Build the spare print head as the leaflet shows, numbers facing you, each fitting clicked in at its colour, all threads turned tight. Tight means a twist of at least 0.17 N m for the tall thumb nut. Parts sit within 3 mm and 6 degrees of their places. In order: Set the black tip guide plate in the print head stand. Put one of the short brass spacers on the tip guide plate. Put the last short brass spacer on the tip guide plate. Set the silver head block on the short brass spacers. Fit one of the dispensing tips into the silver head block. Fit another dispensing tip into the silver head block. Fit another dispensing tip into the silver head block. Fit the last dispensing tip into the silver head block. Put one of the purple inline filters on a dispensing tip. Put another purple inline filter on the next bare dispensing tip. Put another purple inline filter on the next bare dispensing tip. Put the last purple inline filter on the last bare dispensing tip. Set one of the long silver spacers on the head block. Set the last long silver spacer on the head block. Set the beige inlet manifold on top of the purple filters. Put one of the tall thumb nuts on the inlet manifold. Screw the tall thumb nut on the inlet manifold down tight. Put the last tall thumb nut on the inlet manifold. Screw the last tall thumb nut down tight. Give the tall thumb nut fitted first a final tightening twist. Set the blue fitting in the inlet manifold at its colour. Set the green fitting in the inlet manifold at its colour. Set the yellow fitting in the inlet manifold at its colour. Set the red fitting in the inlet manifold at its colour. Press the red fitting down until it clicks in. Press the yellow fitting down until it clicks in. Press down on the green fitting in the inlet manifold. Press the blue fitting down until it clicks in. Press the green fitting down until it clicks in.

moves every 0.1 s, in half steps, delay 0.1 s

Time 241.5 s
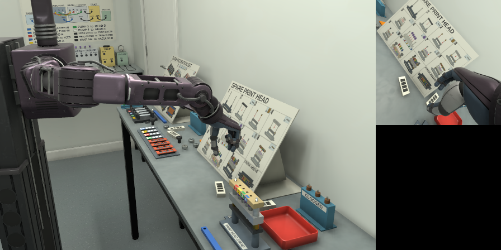C519 R520594479500600500581500558038t512514605i520565606m506564605r492534555l482532550e441539440

R466512620501462501500e529504522
R466512620500462500500e534502528
R466514620500460500500e540504534
R467516617500460500500e542504540
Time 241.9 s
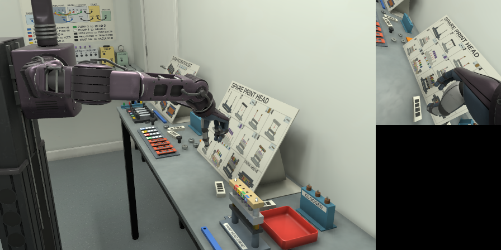C519 R514596502499600499564501577038t512514605i520565606m506564605r492534555l482532550e446539445

R467516617503458500500e545506546
R467518617503458500500
R467518617501460499500
R467520617500460500500
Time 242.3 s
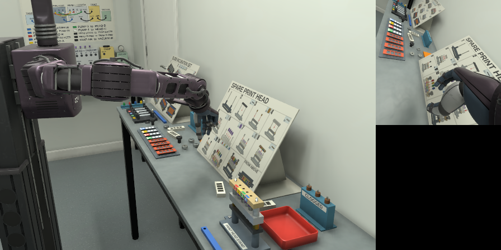C519 R507599524500600500541500591038t512514605i520565606m506564605r492534555l482532550e455540454

R467520617500460500500e549516574
R468522619500460500500e546514580
R467522617500462500500
R467524617500462500500
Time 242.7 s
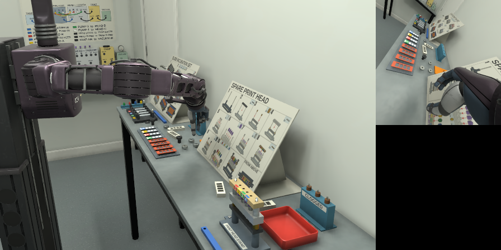C519 R501604547500600499515501599038t512514605i520565606m506564605r492534555l482532550e464543468

R468526616501464499500
R468528616501466499500e526532596
R467530615501468499500e520532601
R465532613500468500500e512534608
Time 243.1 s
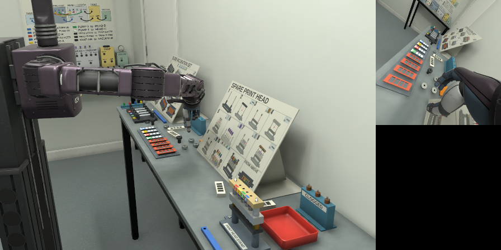C519 R495609569500600500491500600038t512514605i520565606m506564605r492534555l482532550e471549486

R468534610500472500500e502538606
R470538603500476500500e495538607
R473538589501480499500
R478536571501484499500
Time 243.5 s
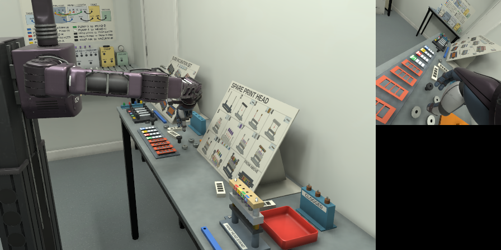C519 R489616590499600499472500596038t512514605i520565606m506564605r492534555l482532550e472556508

R484534550
R490530531e487536536
R495522515
hold
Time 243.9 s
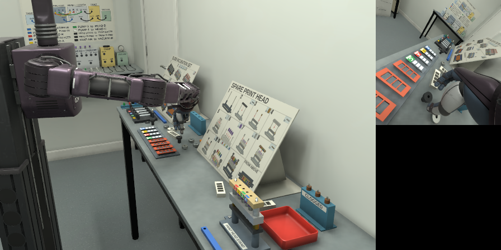C519 R487623599499600500467500594038t512514605i520565606m506564605r492534555l482532550e469563520

hold
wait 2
R497500500500498500500
R497508500
R494522500499498499500e493524501
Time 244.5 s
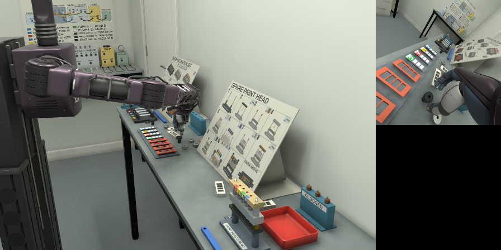C519 R487624599500600500467500594038t512514605i520565606m506564605r492534555l482532550e468565520

R493532498499498499500e490532501
R494534500
R497524500
hold
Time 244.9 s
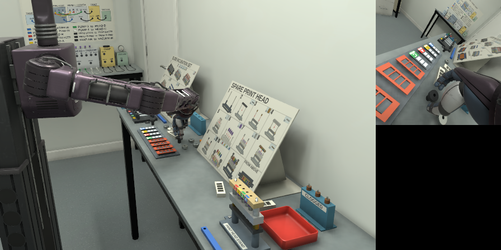C519 R486630599500600499466500594038t512514605i520565606m506564605r492534555l482532550e466570521

hold
hold
Rt500506500i500493500m500495500
hold
Rt500506500i500493500m500495500
